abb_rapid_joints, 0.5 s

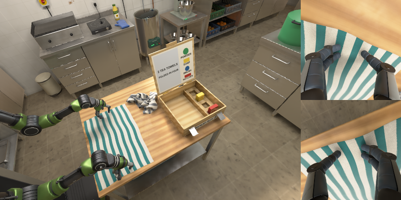R joints 3 7 94 -11 -62 -164, 570 -267 17, -1 0 -100, -95 31 1, 49, tips 0 -33 146, 12 33 147, -12 33 147. L joints -4 12 87 -11 -60 -163, 609 202 17, 0 0 -100, 98 19 0, 49, tips 0 34 145, 12 -33 146, -12 -32 146. Torso joints 692. Base. Camera 664 -613 952, 26 59 -76, 85 -51 -11
T_ROB_R: MoveAbsJ [3.2,6.6,93.8,-10.7,-62.1,-163.6], vmax, fine, tool0;
T_ROB_R: g_MoveTo 49.1;
T_ROB_R: Set_thumb [0.0,-33.3,145.7];
T_ROB_R: Set_index [11.5,32.8,146.5];
T_ROB_R: Set_middle [-11.5,32.9,146.5];
T_ROB_L: MoveAbsJ [-4.0,12.1,86.8,-11.3,-60.2,-162.5], vmax, fine, tool0;
T_ROB_L: g_MoveTo 49.2;
T_ROB_L: Set_thumb [0.0,33.8,145.4];
T_ROB_L: Set_index [11.5,-32.6,146.5];
T_ROB_L: Set_middle [-11.5,-32.5,146.5];
Set_torso [692.0];
Set_base [0.0,0.0,0.0];

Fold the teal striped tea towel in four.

T_ROB_R: MoveAbsJ [3.2,6.4,93.7,-10.9,-61.6,-163.4], vmax, fine, tool0;
T_ROB_R: g_MoveTo 32.3;
T_ROB_R: Set_thumb [0.0,-24.2,145.7];
T_ROB_R: Set_index [11.5,25.4,146.5];
T_ROB_R: Set_middle [-11.5,25.2,146.5];
T_ROB_L: MoveAbsJ [-4.0,12.1,86.5,-11.3,-60.0,-162.5], vmax, fine, tool0;
T_ROB_L: g_MoveTo 32.0;
T_ROB_L: Set_thumb [0.0,25.3,145.9];
T_ROB_L: Set_index [11.5,-24.4,146.9];
T_ROB_L: Set_middle [-11.5,-24.2,146.9];
Set_base [0.0,0.1,0.0];
